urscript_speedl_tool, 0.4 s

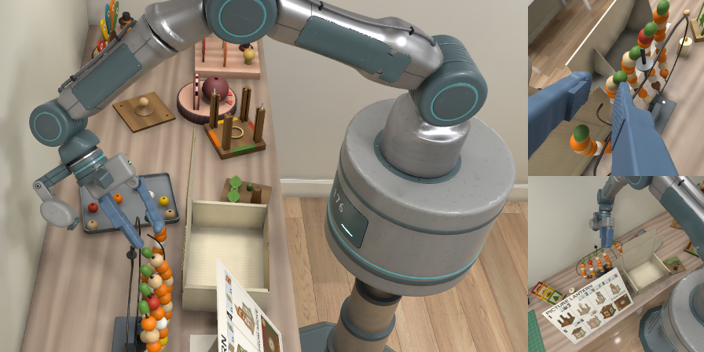R -124 919 753, 60 66 -46, -80 47 -37, 29. Base. Camera 1218, 7 70 71, 99 -10 0

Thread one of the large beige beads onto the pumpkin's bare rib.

speedl(in_tool([0.030, -0.031, -0.118, -0.23, 0.05, -0.08]), a=5)
rq_move(172)
set_base([0.000, 0.000, 0.000])
